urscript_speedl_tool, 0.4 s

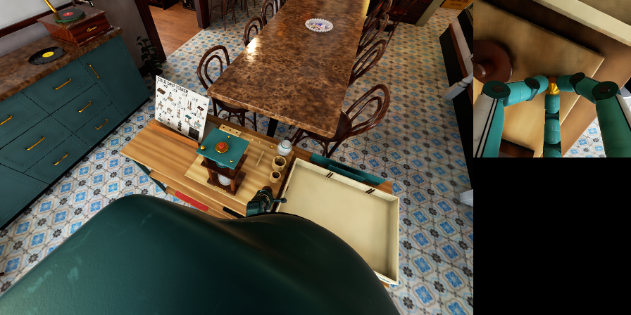R 135 905 266, 8 99 12, -56 14 -82, 12, tips 0 -14 151, 13 7 151, -12 7 151. Base. Head 38 59. Camera 934, 0 85 52, 100 0 0

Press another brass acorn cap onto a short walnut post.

speedl(in_tool([0.000, -0.009, -0.061, 0.00, 0.00, 0.00]), a=5)
rq_move(231)
set_thumb([0.000, 0.000, 0.000])
set_index([0.000, 0.000, 0.000])
set_middle([0.000, 0.000, 0.000])
set_base([0.000, 0.000, 0.000])
set_head([0.00, 0.00])
